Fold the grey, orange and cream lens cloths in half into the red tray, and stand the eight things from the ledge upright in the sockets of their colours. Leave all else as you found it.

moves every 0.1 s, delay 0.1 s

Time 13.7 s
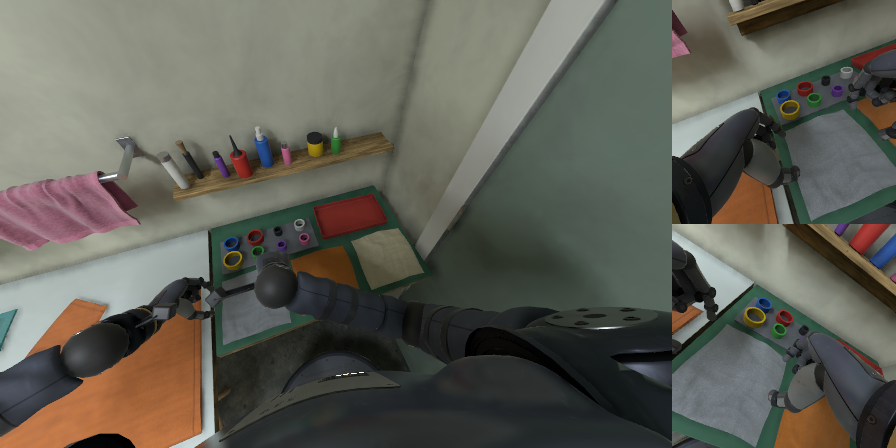C554 R457642306487599496468500595033t515514624i515580625m506544575r490540566l479539560e545629276 L422642293537592513533500405033t515486624i515420625m506456574r490460567l479461560e366568204

hold
hold
R501506500 L502506500
R502512499 L503512500
R503519499 L504519500
R503523499501501501500 L506523500501500501500
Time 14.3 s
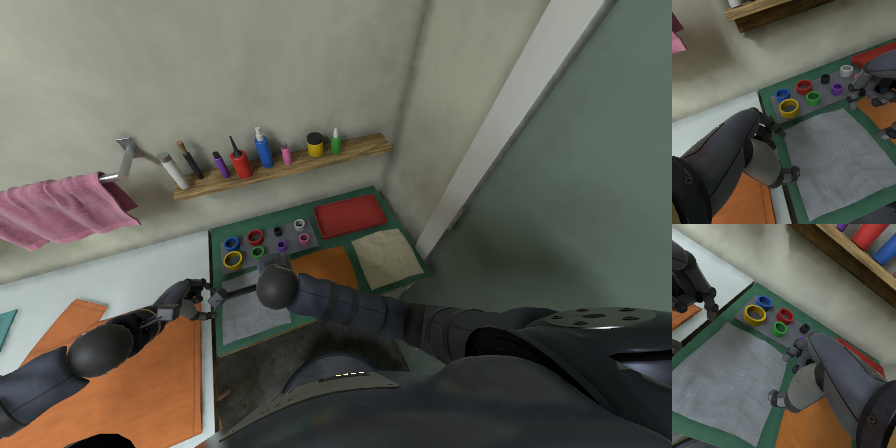C554 R458645305487599496468500595033t515514624i515580625m506544575r490540566l479539560e546629275 L423645293537592513533500405033t515486624i515420625m506456574r490460567l479461560e367571204

R504526498 L507526501
R504526498501501500500 L506525500
R504521498 L505520501501501500500
R503515499 L504515500
R501508500 L502508500
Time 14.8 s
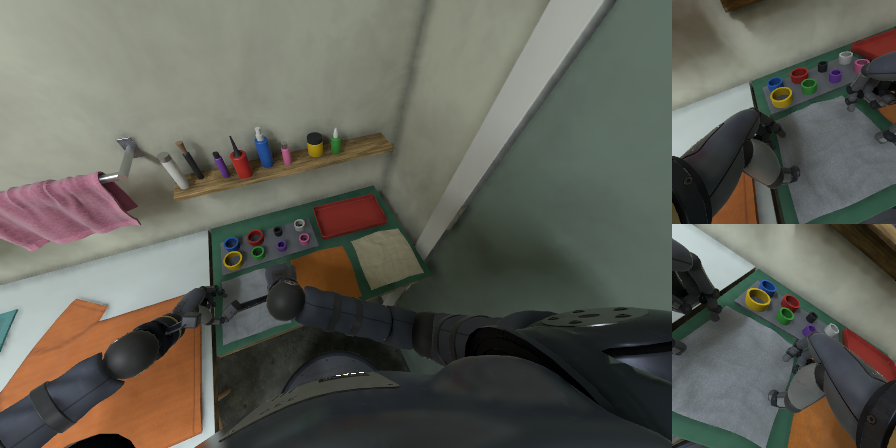C554 R459657305487599497469499595033t515514624i515580625m506544575r490540566l479539560e551631271 L425657294537592514532502405033t515486624i515420625m506456574r490460567l479461560e372585201

hold
R500500500 L500500500
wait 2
R500501500 L501501500
hold
R500501500
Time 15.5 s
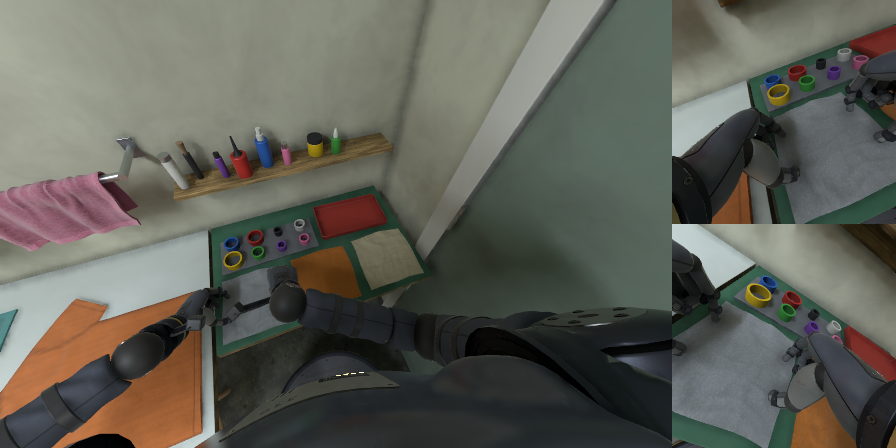C554 R460659305487599497469499595033t515514624i515580625m506544575r490540566l479539560e552631270 L426659293537592514532502405033t515486624i515420625m506456574r490460567l479461560e373587201

R500501500 L500501501
hold
R500501500 L500501500
R500501500 L500501500
R500501499 L501501500
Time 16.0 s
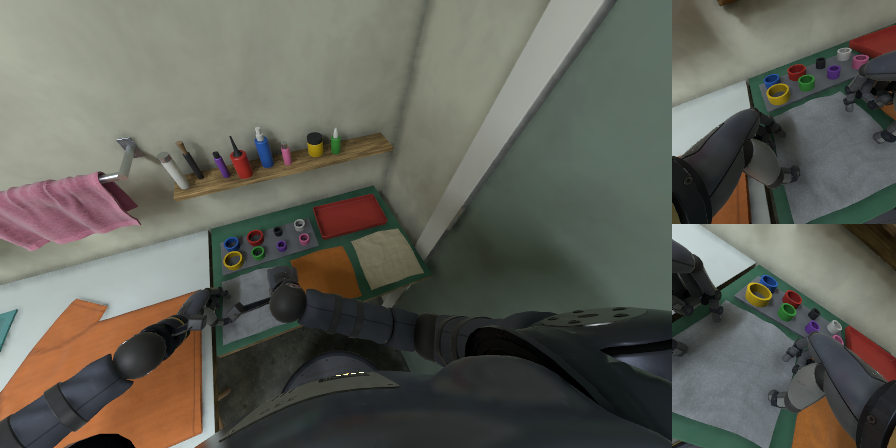C554 R460660305487599497469499595033t515514624i515580625m506544575r490540566l479539560e552631270 L426660294537592514532502405033t515486624i515420625m506456574r490460567l479461560e374588201

R500501500 L501501500
R500501500 L501501500
R500501500
R500502500 L500501500
L500501500
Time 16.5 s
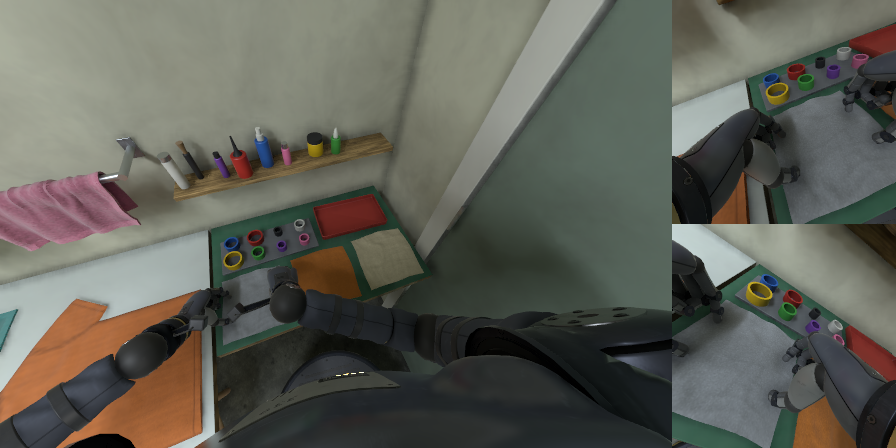C554 R459660305486599497469498595033t515514624i515580625m506544575r490540566l479539560e552631270 L426660294537592514532502405033t515486624i515420625m506456574r490460567l479461560e374588201

hold
hold
R500502500501500500500t501499501 Lt499501500
L501502501
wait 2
R500504500
hold
R500503500
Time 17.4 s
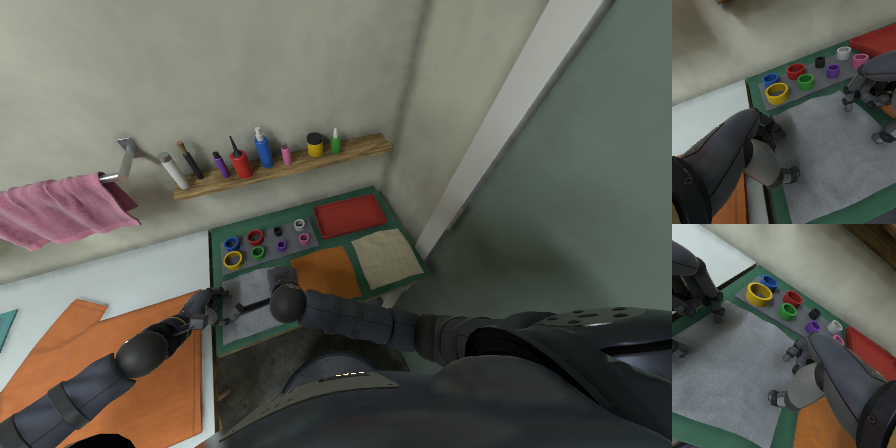C554 R459660305486599498469498595034t514513625i515580625m506544575r490540566l479539560e552631270 L426660294537592514532502405033t515487624i515420625m506456574r490460567l479461560e374589202

Rt502499500 L500503500
hold
hold
hold
Rt502500500
hold
L501502500t500501501
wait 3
R500504500t503500500 L500503500500499500500
R500504500499500500500 L500503500498499500500t500501500
R500504500497500499500 L501504501497500499500
L500503501497500498500
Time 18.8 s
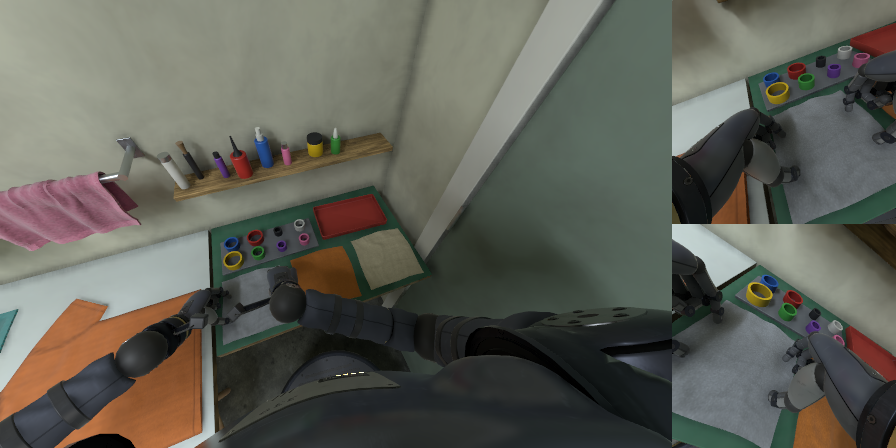C554 R459660305486599497469499595034t515513624i515580625m506544575r490540566l479539560e552631270 L426660294537592513532500405033t515486625i515420625m506456574r490460567l479461560e374588202

R500503500499501499500 L500503500498500499500
Ri500501501 Li499499500
R500504500 L500503499499500500500
R500504500499500500500t498500500
L500504500i499499500
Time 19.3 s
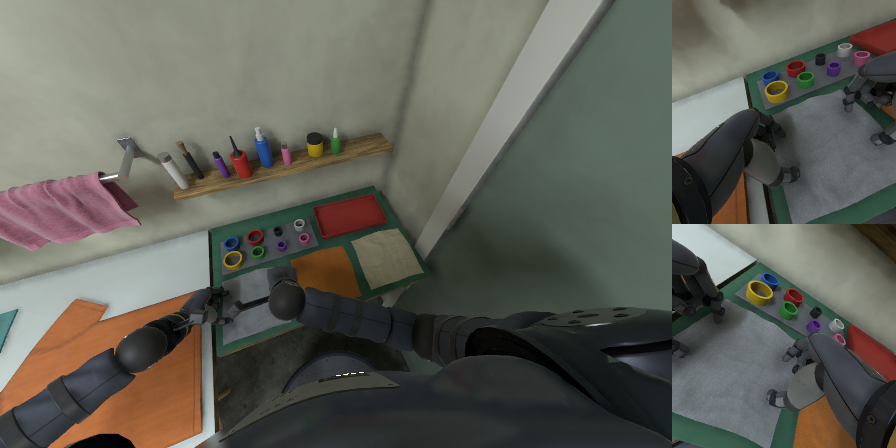C554 R459660305487599495469501595034t517513624i515580625m506544575r490540566l479539560e551631271 L426660294538592510532498405034t515487625i515420625m506456574r490460567l479461560e373588203

hold
hold
hold
Rt500505500i501495500 Lt500495499i499504500
Li500505500
Ri500495500
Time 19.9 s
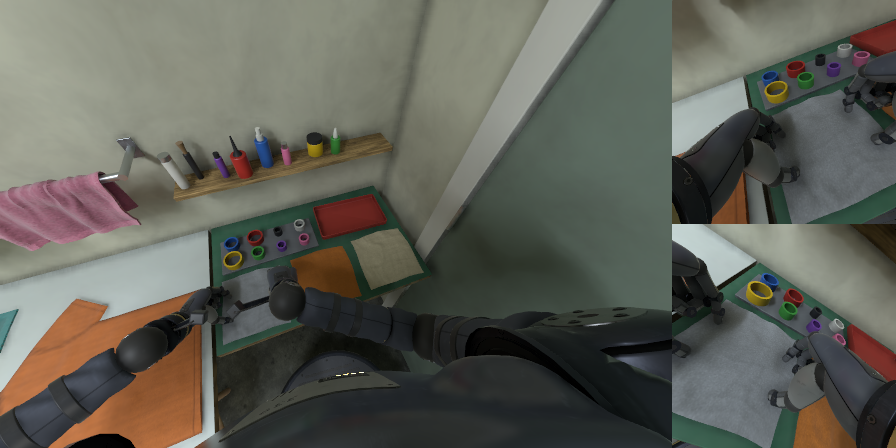C554 R459660305487599495469500595031t515515624i515579625m506544575r490540566l479539560e551631270 L426660294538592511532498405031t515485624i515421625m506456574r490460567l479461560e373588203

Rt500504500i500495500 Lt500496500i500505500
Rt499504500i500495500
Lt500497500
Rt500504500i501494500 Lt500497500i500505500
Rt500504500 Lt500497500
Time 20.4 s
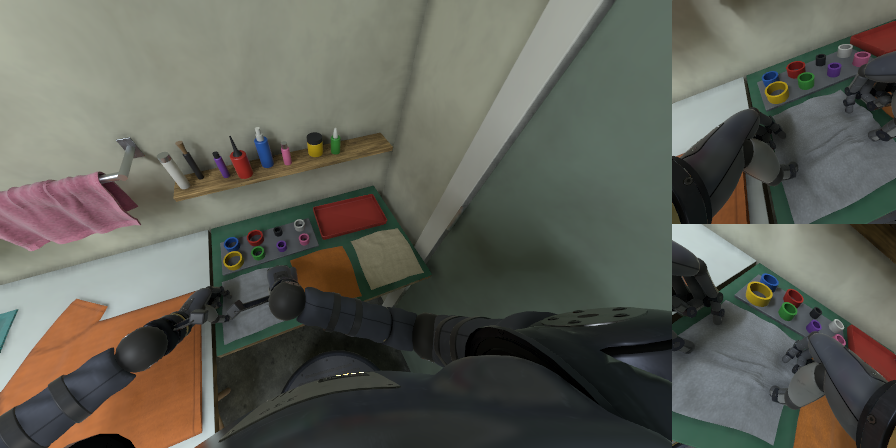C554 R459660305486599495469500595026t515520624i515578626m506544574r490540566l479539560e551631270 L426660295538592511532498405025t515480624i515422625m506456574r490460567l479461560e373588203

Rt500504500i500499500 Lt500497500
Rt500504500 Lt500497500i500501500
Rt500504500 Lt500497500
Rt500504500 Lt500497500
Rt500505500 Lt500497500i499500500
R501504500i501499500 Lt500497500
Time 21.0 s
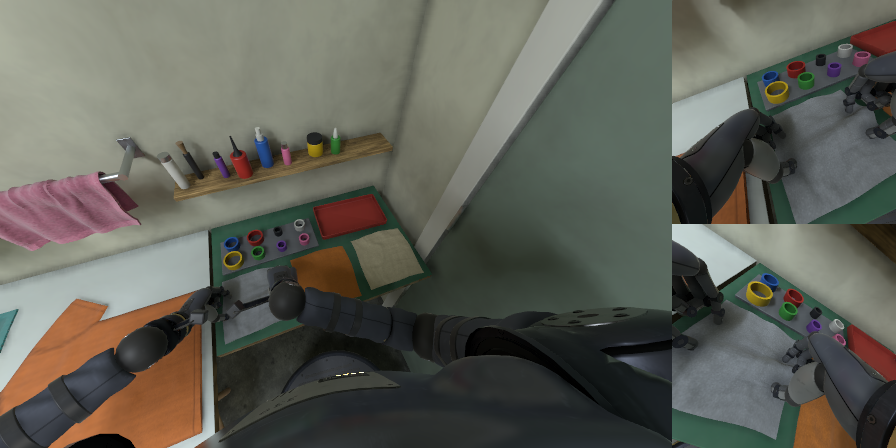C554 R459660305487599495469500595021t515525625i514579626m506544575r490540566l479539560e551631271 L426660295538592511532498405020t515474624i515422625m506456574r490460567l479461560e373588203

Rt500506500 Lt500497500
Rt500506500i500499500 Lt500497500
R500504500t500506499 Lt500497500
Rt500508497i500493499 Lt500497500
R500503501t502521493i503480496m500500497r500500498l500501498
Rt503529488i504468492r500500497l501500497 Lt500498500
R501503499t503526488i504469491m500500497l501500497 L500503498t500498500
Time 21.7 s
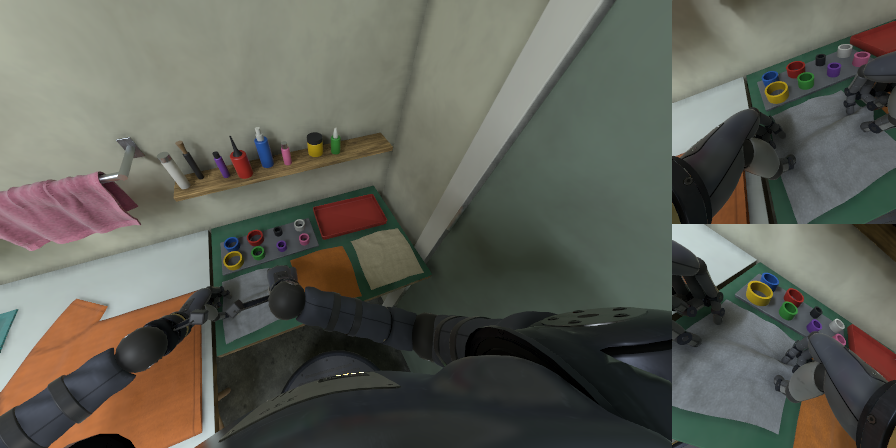C554 R459661305487599495469501595000t516541621i516568624m506544573r490540565l479539559e551631270 L426660294538592511532498405014t516468624i515422625m506456574r490460567l479461560e373588203

R500502500t501511496i501488497m500500497r500500497l501500497
R500502500t500505499i500495499m500500497r500500497 L500504499t499498500
R500503500t500506499i500494499m500500497r500500497l500500498 L500504499t499498500
Rt501510497i501489497m500500497r500500497l500500498 Lt500497500
Rt502514494i502485495m500500497l500500498
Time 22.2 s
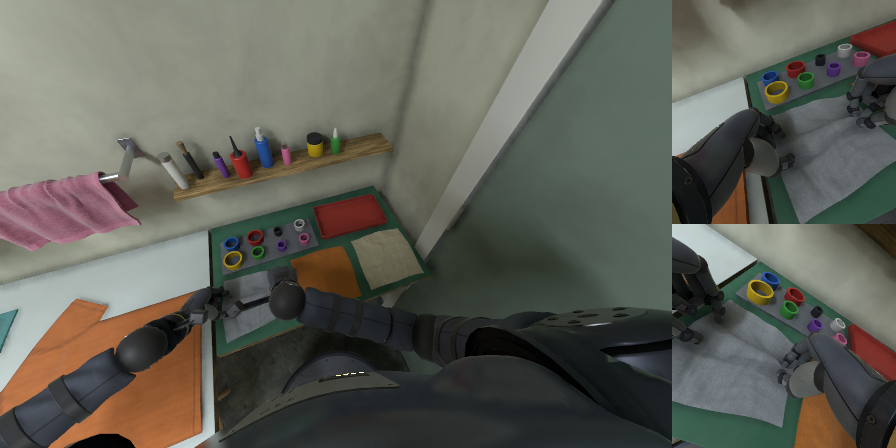C554 R459661305487599495469501595000t516547620i516561623m506544568r491540561l479539555e551631270 L426660295538592511532498405012t515466624i515421625m506456574r490460567l479461560e373588203

Rt502518492i503481493m500500497r500501497l500501498 Lt500497500
Rt503521490i504478491m500500497l500501498 Lt500497500
Rt503523488i504476489
Rm500501498r499501499l500501499 Lt500497500
hold
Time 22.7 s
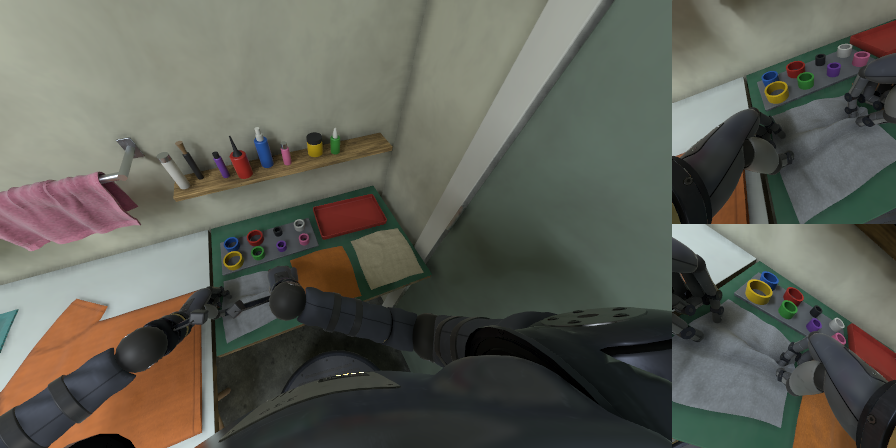C554 R459661305487599495469501595000t517549621i520561624m506544564r491541557l479540552e551631270 L426660294538592511532498405008t515462624i515421625m506456574r490460567l479461560e373588203

Rr499501499l500501499 Lt500497500
Ri502476489r500501499 L500503499t500497500
Rr500502499 Lt500497500
Rt504523488 Lt500496500
Lt500496500
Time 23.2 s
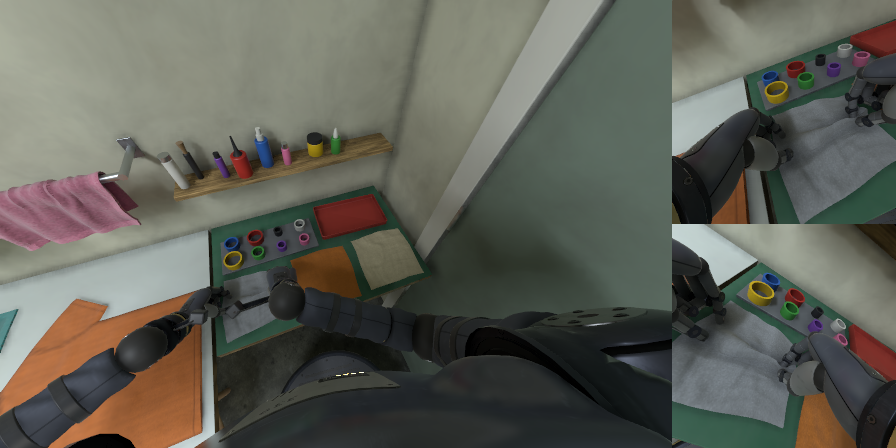C554 R459661305486599495469501595000t514549621i518561624m506545563r490543556l478542551e551631270 L427660294538592511532498405004t515457624i515421625m506456574r490460567l479461560e373588203

Ri503475489
R502503501 L500504499
Rt505523487 Lt500496499i500506500r500500499
Ri505474488 Lt502486493i502518497m500500497r500500497l500500498
Rt506524487 L500503499t503475486i503530492l501500497
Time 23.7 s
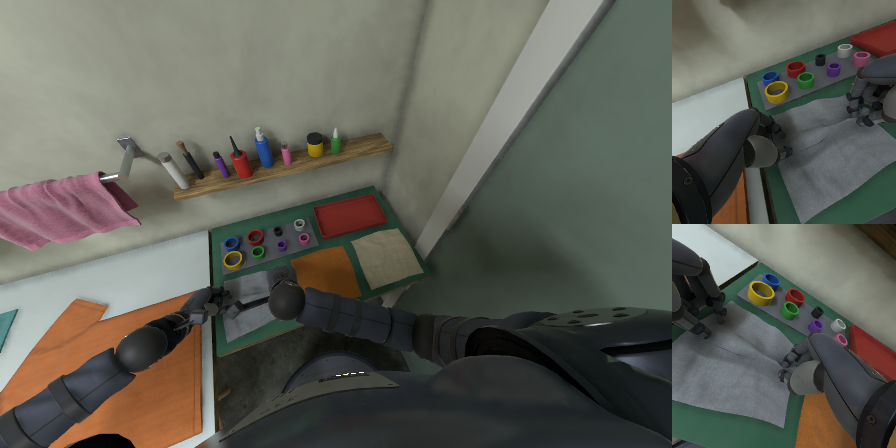C554 R459661305486599495469501595000t513549621i516561624m506545563r490543556l478542551e551631270 L427660295538592511532498405000t516452624i515422626m506456574r490460566l479461560e373588203

R502504501 Lt503474484i504533489m500500497r500500497
L501502499t502480489i503523491m500500497r500500497l501499497
Lt501482491m500500497r500500497
R502503501 L501503500m500500497r500500497l500500498
Lt502481490i503524491m500500497r500500497l500500498
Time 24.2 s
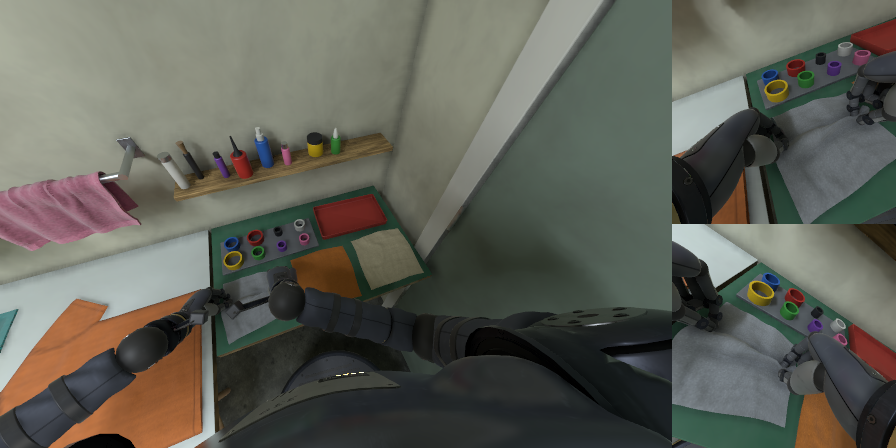C554 R459661305487599495469501595000t513549621i516561624m506545563r490543556l478542551e551631270 L427661294538592510532497405000t517441619i516434624m506455570r490460561l479460555e373588203

Lt502480489i503525491m500500497l500500498
Lt502480488m500500497r500499497l500499498
R501504501 Lt502479488i504527490m500500497l500499498
Lm500500497
Li505527489r500499499l500499499
R501503501 Lm500500497l500499499
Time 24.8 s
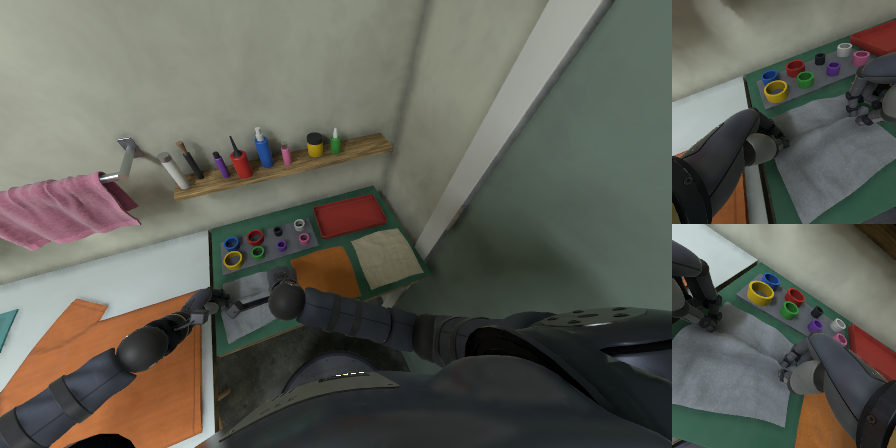C554 R459661305487599495469501595000t513549621i516561624m506545563r490543556l478542551e551631270 L427661294538592510532498405000t518440620i515434624m506454567r490459557l478459552e373588204

hold
L500503500i504528489r499499499
Lm500501498
Lt501480487
hold
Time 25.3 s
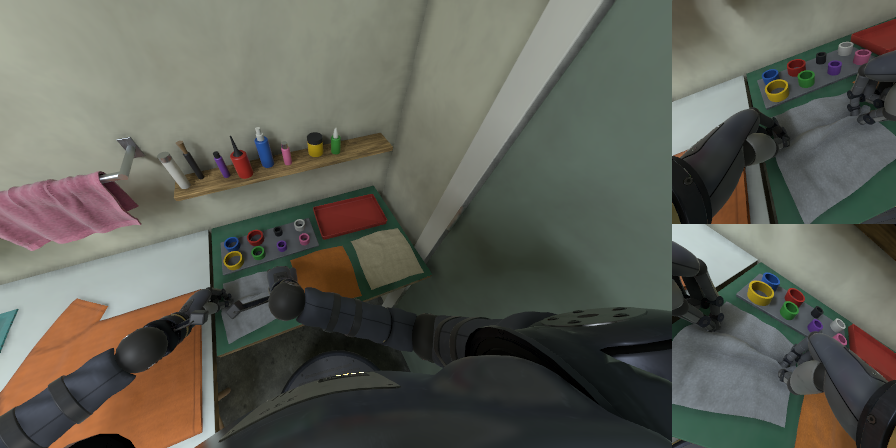C554 R459661305487599495469501595000t513549621i516561624m506545563r490543556l478542551e551631270 L426661294538592510532497405000t519440620i521433625m506453565r490458556l478458551e373588203

Li499528488
R500500501500500500500 L500500501500500500500t496513504i494499500m500503510r501502510l501503509
Li494501500
Lt497511504r500501508
Li499503500
hold
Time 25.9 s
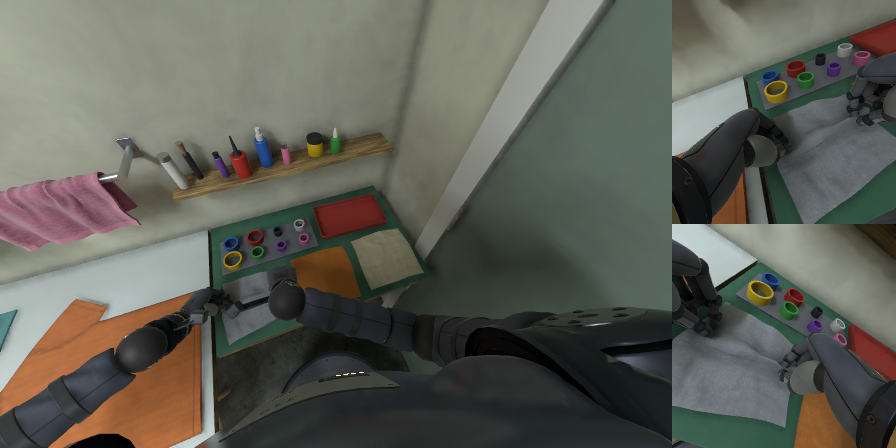C554 R459661305487599495469501595000t513549621i516561624m506545563r490543556l478542551e551631270 L427660294538592510532497405000t515451624i516434625m506457574r490460566l479461559e373588203

Rt506522488i504475489 Li500504500
Rt504515493i502482493m500500499
Rt503507497i501490497m500501499r500501499 Li500505500
Li500505500
Li500506500
Rm500500501 L499502498499500501500t500512500i500503499
Rr500499500 L499500497499500502500t500522501i499493499
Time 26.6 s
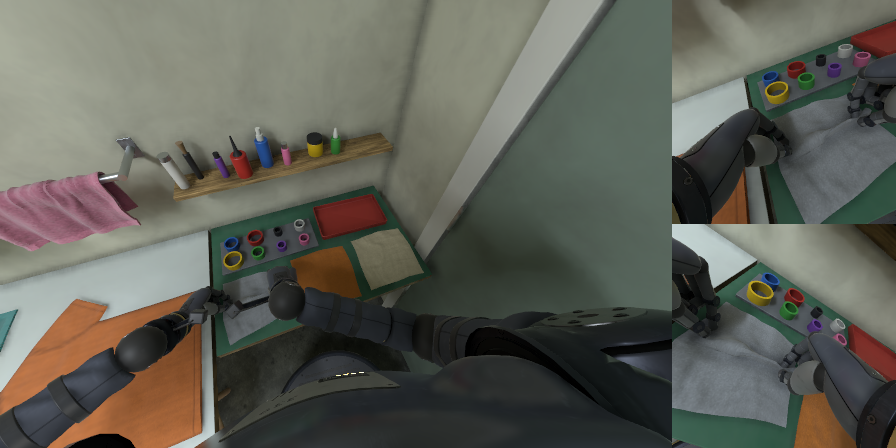C554 R459661305487599495469501595000t513549621i516561624m506546562r490544555l478542551e551631270 L426660294538592511532498405000t515453625i516437627m506457574r490460566l479461560e373588203

L499498496500500503500t501525500i499481498
L499496497500501504500t500534499i499472499
L500496499500501504500t500530499i500475500
Lt499520499i500486500
hold
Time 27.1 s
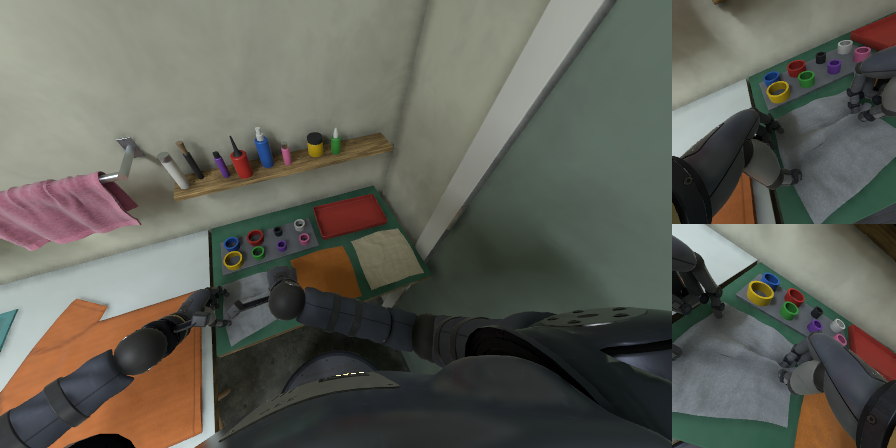C554 R459661305487599495469501595000t513549621i516561624m506545562r490543555l478542551e551631270 L426659293532594510531499405048t516495625i515408625m506457574r490460566l479461560e373587203

hold
hold
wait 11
L500501500
L502504501
L503505501
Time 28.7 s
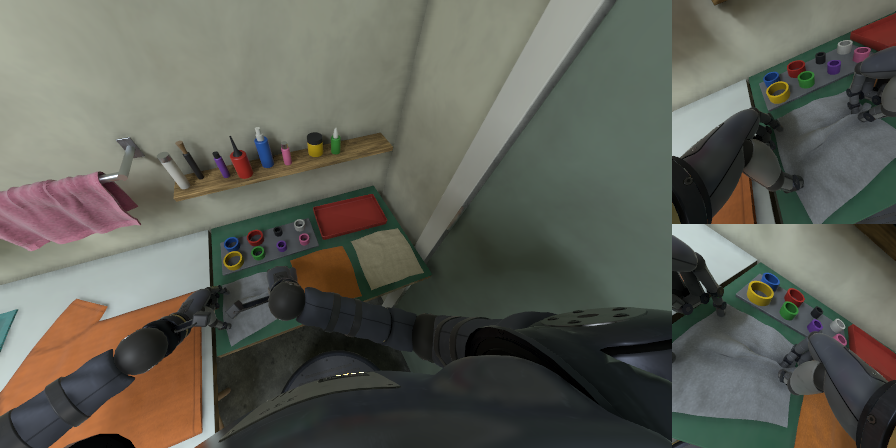C554 R459661305487599495469501595000t513549621i516561624m506545562r490543555l478542551e551631270 L426659293532594510531499405054t515500624i515406625m506457574r490460566l479461560e373588203

L503504501
L502503500
L501503500
hold
hold
Lt501499501i501500501
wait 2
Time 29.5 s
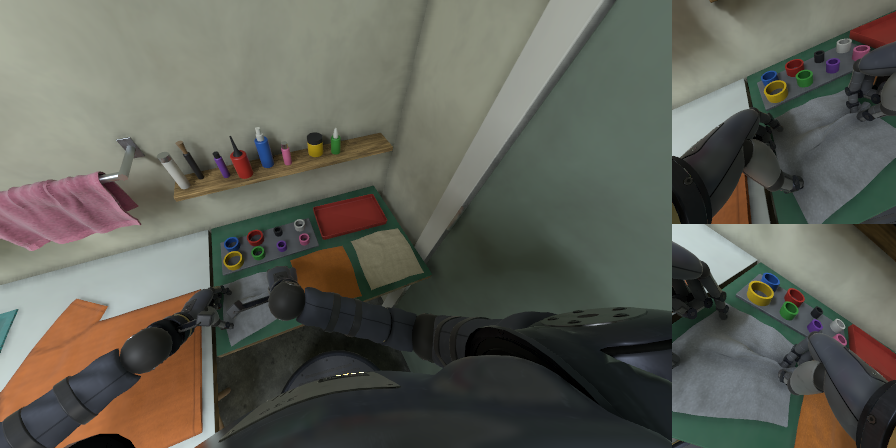C554 R459661305487599495469501595000t513549621i516561624m506545562r490543555l478542551e551631270 L427661294532594510531500405054t515500624i515407625m506457574r490460566l479461560e374590203

hold
Lt500495500i500504500m500500499r500500499l500500499
Lt500489501i500510501m500500497r500500497l500500498
Lt501483500i501516500l501500497
Lt501485501i501514501m500500497r500500497
Lt500490500i500509500m500500497r500500497l501499497
L500503499m500500497
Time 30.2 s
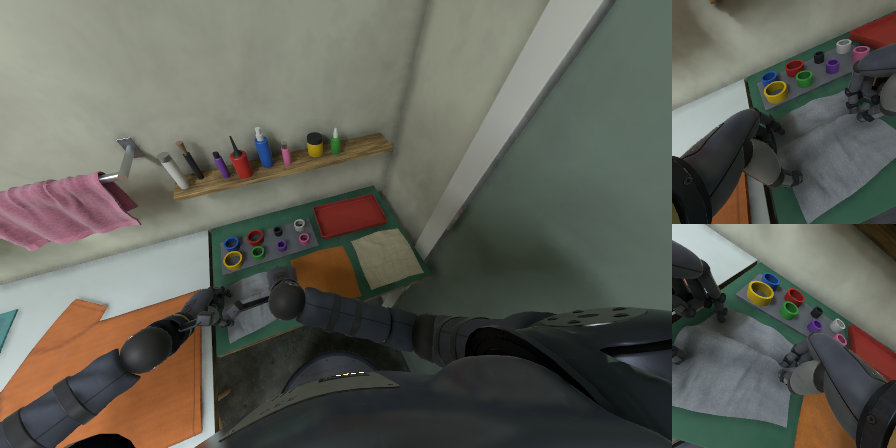C554 R459661305487599495469501595000t513549621i516561624m506545562r490543555l478542551e551631270 L427660294532594510531500405041t516492625i516415626m506456571r490460563l479461557e374590203

Lt499497499i500502499m500500497r500500497l500500498
Lt499499499i500501499m500500497l500500498
Lm500499498r500499498l500499499
Lt499497500i500503500m500499500r500499500l500499500
Lm500500502r500499502l500500502
Lt499491500i500509500m500501503r500500503
L500503499t500479498i501521498m500501501r500500501
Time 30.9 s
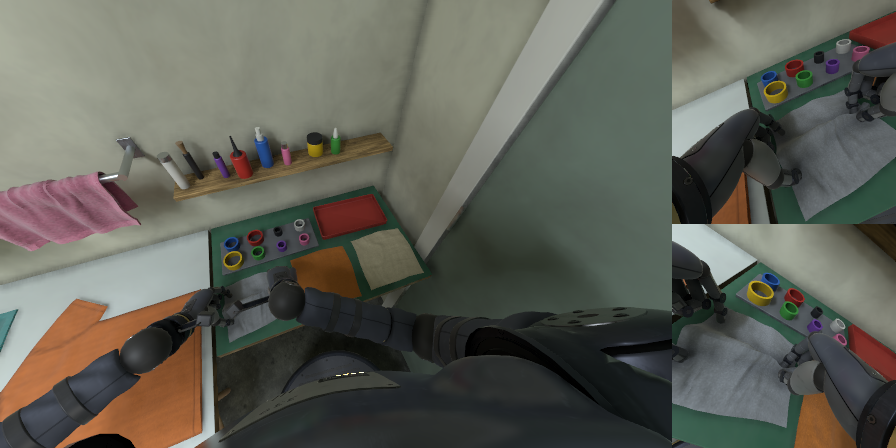C554 R459661305487599495469501595000t513549621i516561624m506545562r490543555l478542551e551631270 L427661294532594510531500405040t516491624i515416625m506456568r490459561l478460555e374590203

Lt501467493i502532493m500500498r500500498l500499499
Lt502464490i504532490l501499498
L500503501t502470490i504524491m500500497r500500497l501499498
Lt501489497i501509498m500500497r500499497l500499498
Lt499497500i498502501l500500498
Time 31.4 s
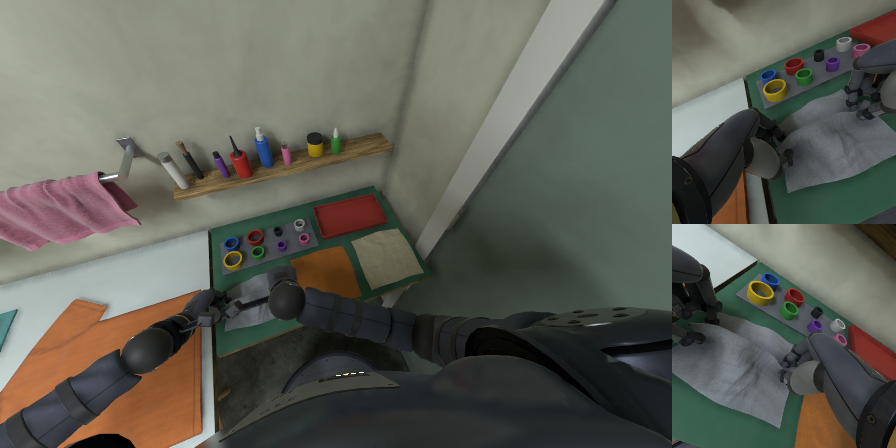C554 R459661305487599495469501595000t513549621i516561624m506545562r490543555l478542551e551631270 L427661293532594510531499405000t518460620i521446620m506456566r490459559l479459553e375590203

L501501500t498498501i497501501m500499498r500499498l500500498
Lt499496500i499503500l500499498
L500503500t500494499i500506499m500499499r499499499
Lt501489496i502511496
Lt501485494i502514494
Lt502482492i503517492
Lt502479491i503520491
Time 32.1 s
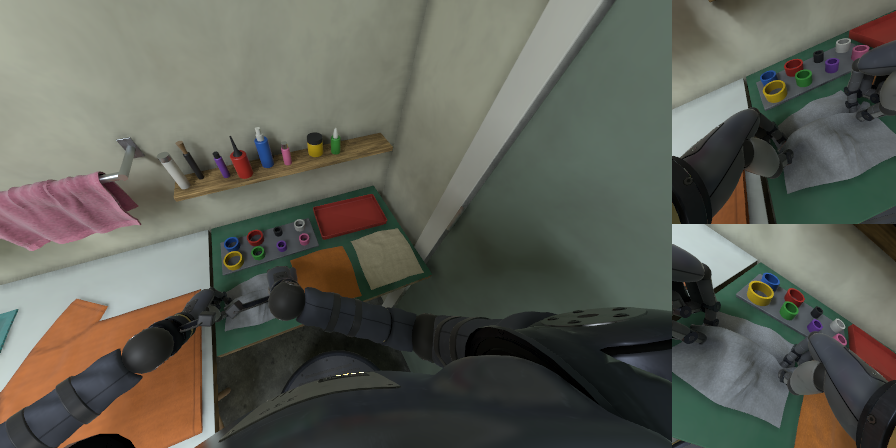C554 R459661305487599495469501595000t513549621i516561624m506545562r490543555l478542551e551631270 L427661294532594510531500405000t516460621i517446622m506455563r490457556l478458551e374591203

L499503499t503476489i505523489
Lt503475489i505523488
Lt503474488i505524487
Li505525487
hold
L500504500
Lt503473487i505526486
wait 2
R500496500 L499500499
R500490499 L499494499500500499500
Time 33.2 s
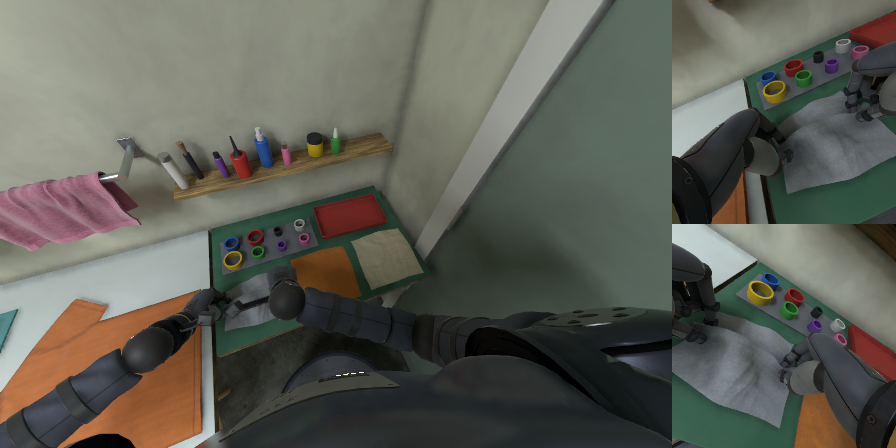C554 R459660305487599495469501595000t513549621i516561624m506545562r490543555l478542551e551631270 L427661294532594510531500405000t516460622i517446623m506455563r490457556l478458551e374591203

R499483499501500500500 L500487501
R500477499 L501480502501500498500t502479491i504520490
R501473500 L501477502t501487495i502513495m500499499r500499499
R502472501 L502476502t501490496i502511496
R503473502 L503477503
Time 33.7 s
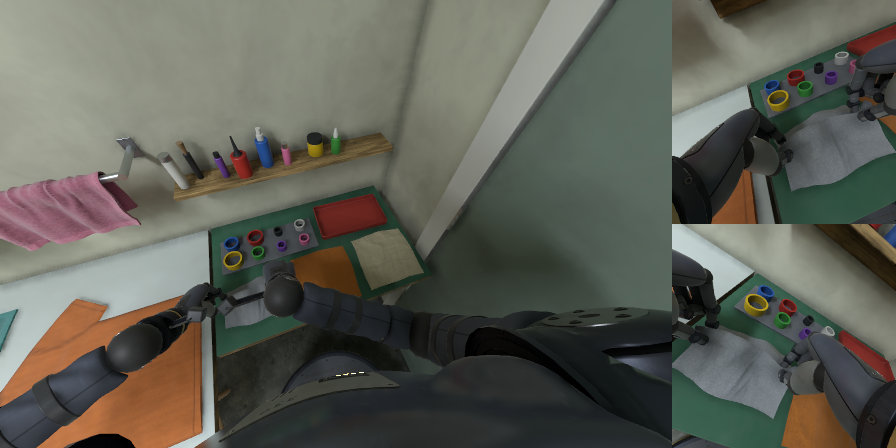C554 R459650304487599496469500595000t513549621i516561624m506545562r490543555l478542551e549631271 L427652294534593511531500405000t516460623i517446624m506455562r490457556l478458551e372585203

R505476503e496497509 L505479504t501489496m500500501
R508481505e500497510 L508483506
R512485507 L512486509
R518488511 L517488512
R523490514 L521489515
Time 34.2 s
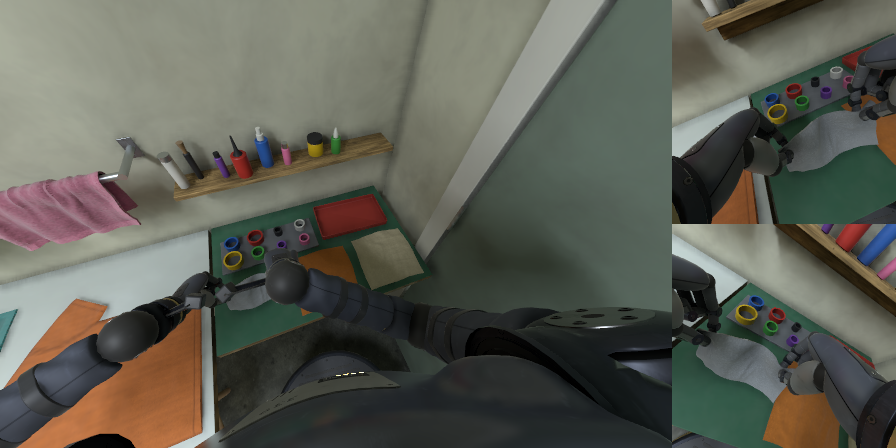C554 R464639307487599496469500595000t513549621i516561624m506545562r490543555l478542551e548629275 L432643298534593511531500405000t516461623i517446624m506455563r490456555l478458550e371585206

R524492514 L524492516
R525494514 L525494516
R524497514 L524496515
R523499513 L523498514
R522499512 L522499513
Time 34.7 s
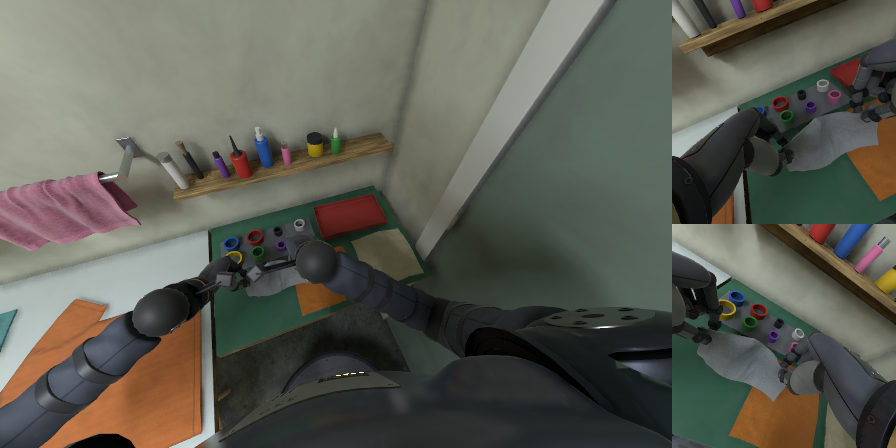C554 R476635314487599495469500595000t513549621i516561624m506545562r490543555l478542551e558629278 L444639306534593511531500405000t516461623i517446624m506455563r490456555l478458550e379601216

R522499512e522496504 L522499513
R523499513e523495504 L523499513
R523499513e523495503 L523499512
R523500512 L523499512
R523500512 L523499512
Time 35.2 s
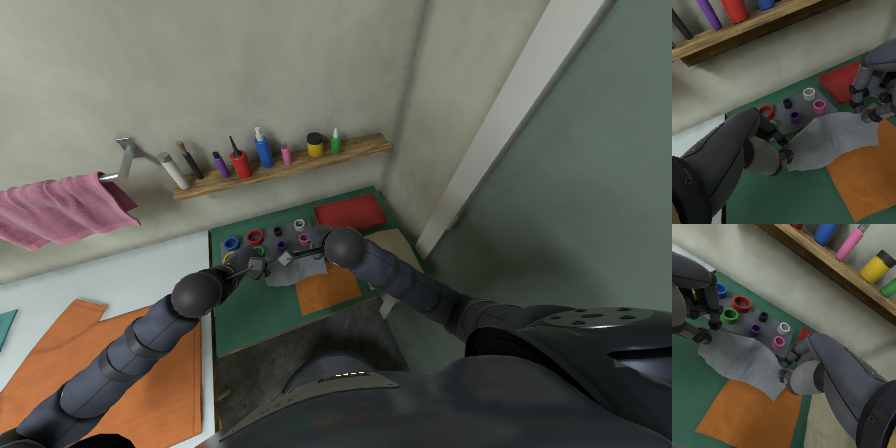C554 R488635321487599495469500595000t513549621i516561624m506545562r490543555l478542551e569627279 L456639312534593511531499405000t516461623i517446624m506455563r490456555l478458550e390613227

R524499513 L523500513e520512522
R524499513 L524500513e520511522
R523500512 L524500512e521510520
R500500500 L499500499e499499499
hold
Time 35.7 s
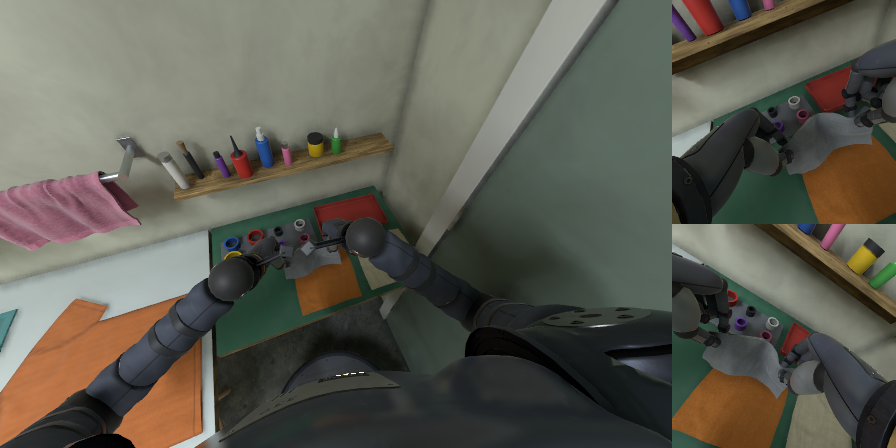C554 R497635325487599495469500595000t513549621i516561624m506545562r490543555l478542551e578624279 L468639318534593511531499405000t516461623i517446624m506455563r490456555l478458550e401620238

hold
hold
L501500501
hold
hold
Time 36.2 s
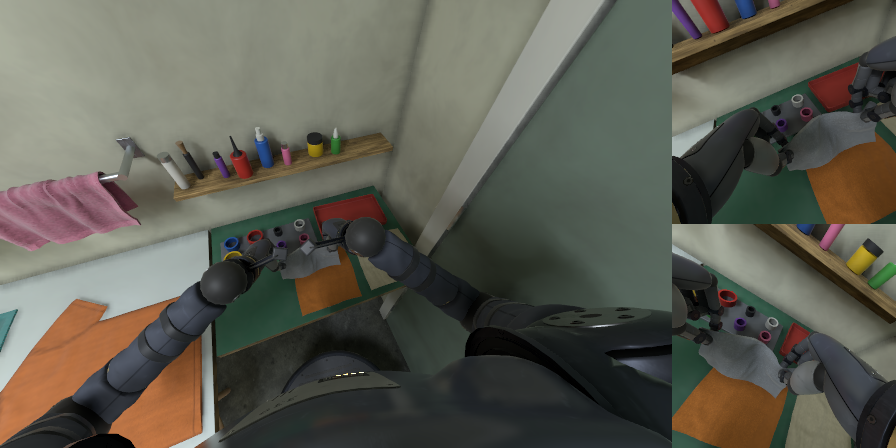C554 R496635326487599495469500595000t513549621i516561624m506545562r490543555l478542551e578624279 L465639317534593511531500405000t516461623i517446624m506455563r490456555l478458550e398618236

hold
hold
hold
hold
hold
Re495504493
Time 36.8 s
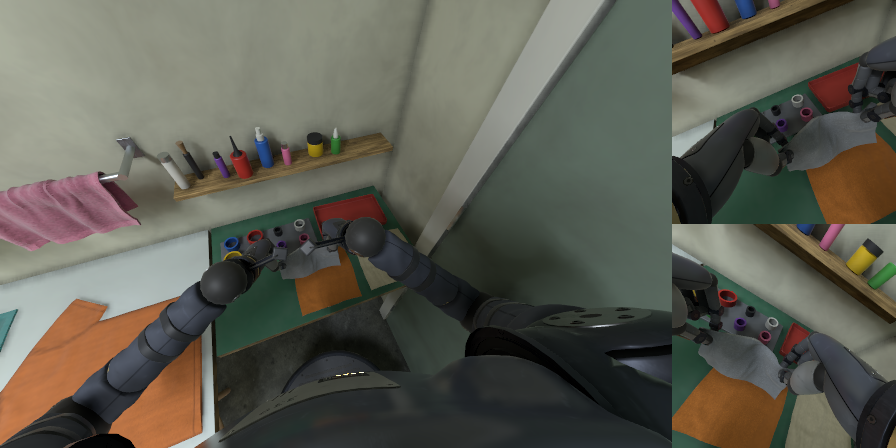C554 R496635326487599495469500595000t513549621i516561624m506545562r490543555l478542551e578624279 L465639317534593511531500405000t516461623i517446624m506455563r490456555l478458550e398618236

Re486512482
Re477516473
Re473516470
Re471514470
Re471511472
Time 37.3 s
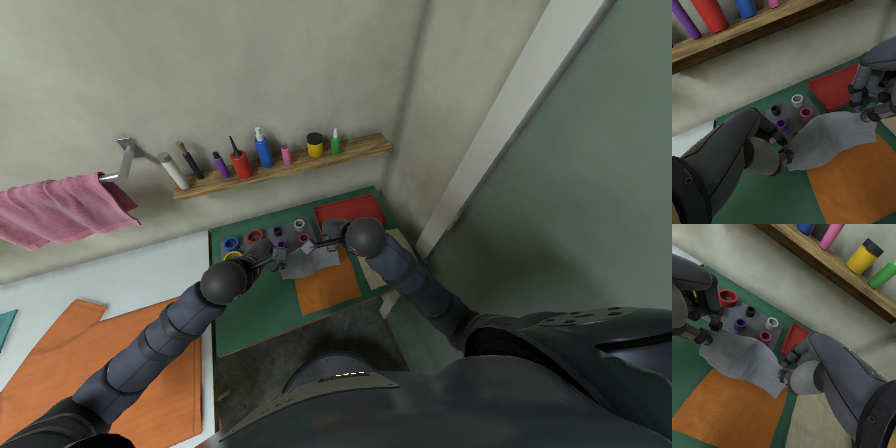C554 R496635326487599495469500595000t513549621i516561624m506545562r490543555l478542551e569630270 L465639317534593511531500405000t516461623i517446624m506455563r490456555l478458550e398618236

hold
hold
hold
hold
hold
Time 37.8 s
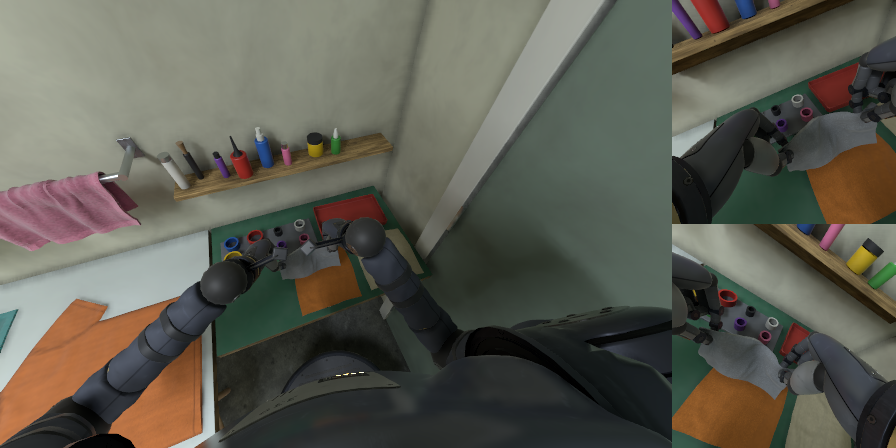C554 R496635326487599495469500595000t513549621i516561624m506545562r490543555l478542551e562633263 L465639317534593511531500405000t516461623i517446624m506455563r490456555l478458550e398618236

R504500505501500500500e507499505 L503500505501500500500
R508500511502500500500e516496512 L507500511
R513500517503501500500e519495513 L513500518502499500500
R516500522503501500500 L517500523504499500500
R518500525504501500500 L518501525504499500500
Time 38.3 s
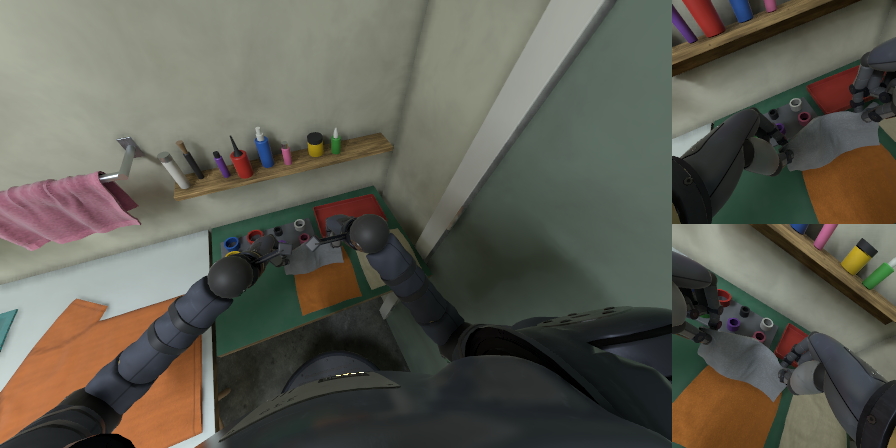C554 R500635330487599498470498595000t513549621i516561624m506545562r490543555l478542551e567631266 L467639321534593513532501405000t516461623i517446624m506455563r490456555l478458550e402620240

R519500526505501500500 L517501526504499500500
R519501526505501500500 L518501526504499500500
R519500526504501500500 L519500527505499499500
R519500525504501500500 L518500526504499499500
R517500523504501500500 L516500524504499500500
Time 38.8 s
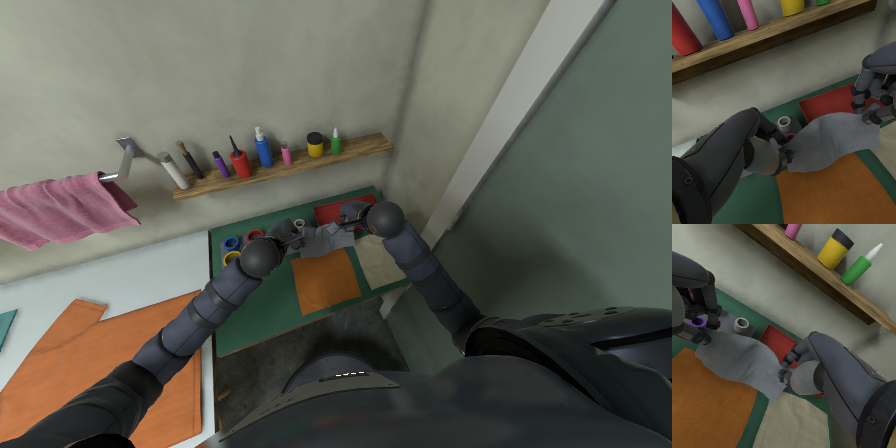C554 R509635344487599506471491595000t513549621i516561624m506545562r490543555l478542551e574629270 L477639335534592520533508406000t516461623i517446624m506455563r490456555l478458550e413623249

R513501519504501500500 L513500519503499500500
R509500513503501500500 L509500513503500500500
R505500507 L505500507
hold
hold
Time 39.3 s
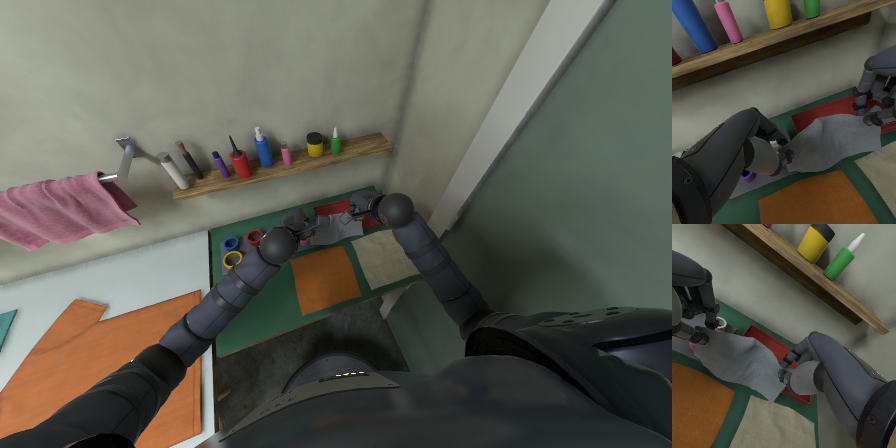C554 R516635353487599511473486595000t513548621i516561624m506545562r490543555l478542551e578627272 L483639345534591525534513407000t516461623i517446624m506455563r490456555l478458550e419623255

hold
hold
hold
hold
hold
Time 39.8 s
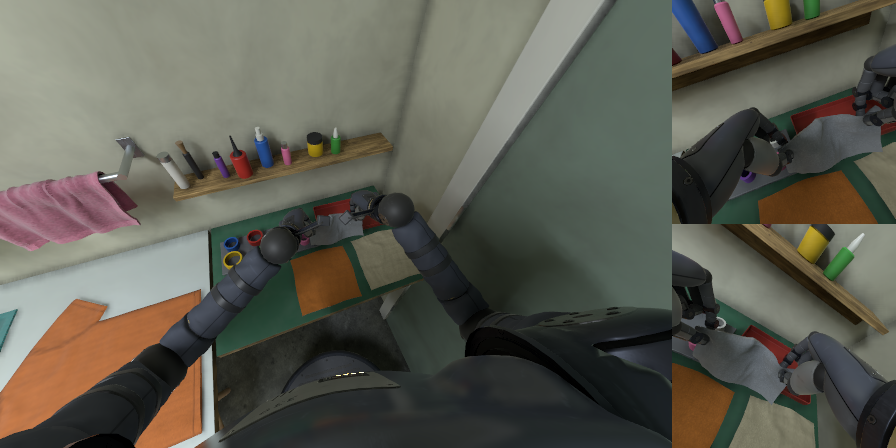C554 R516635353487599511473486595000t513548621i516561624m506545562r490543555l478542551e578627272 L483639345534591525534513407000t516461623i517446624m506455563r490456555l478458550e419623255

Re495502497
Re486506493
Re480508490
Re483506492
hold
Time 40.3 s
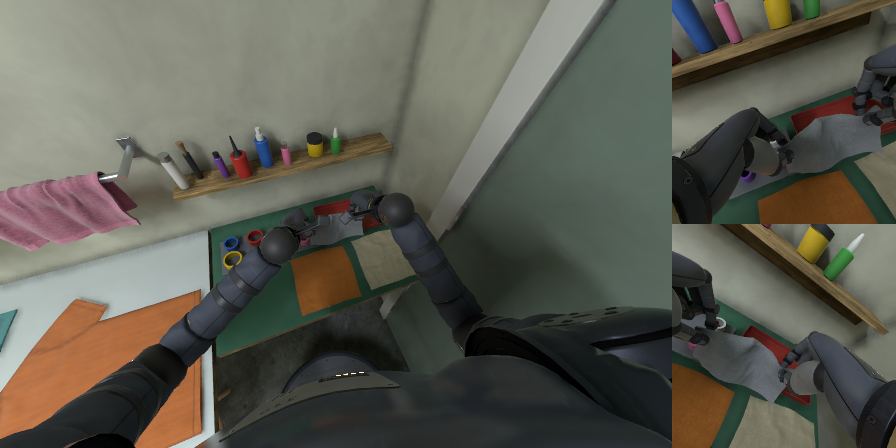C554 R516635353487599511473486595000t513548621i516561624m506545562r490543555l478542551e573629269 L483639345534591525534513407000t516461623i517446624m506455563r490456555l478458550e419623255

hold
hold
hold
hold
R500499500e496501498
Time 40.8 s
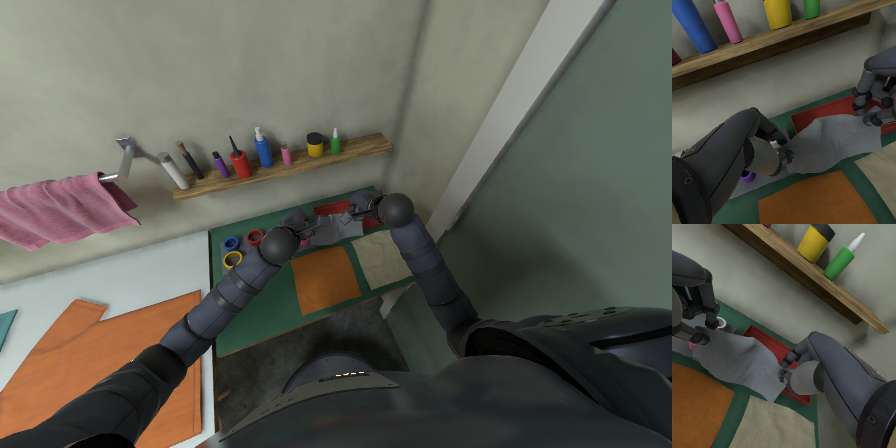C554 R516635353487599511473486595000t513548621i516561624m506545562r490543555l478542551e571630268 L483639345534591525534513407000t516461623i517446624m506455563r490456555l478458550e419623255

Re486504494
Re476507490
Re471507488
Re476504490
hold
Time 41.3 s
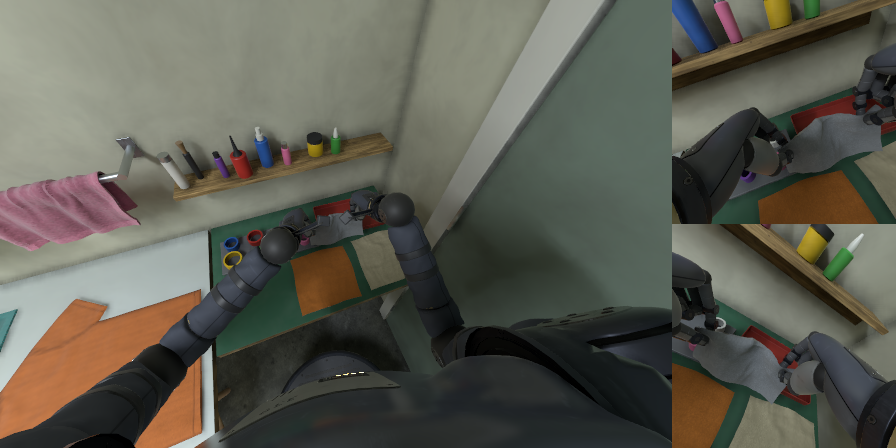C554 R516635353487599511473486595000t513548621i516561624m506545562r490543555l478542551e563632265 L483639345534591525534513407000t516461623i517446624m506455563r490456555l478458550e420623255

hold
hold
hold
R500500501 L500500500
R504500504501500500500 L503500504
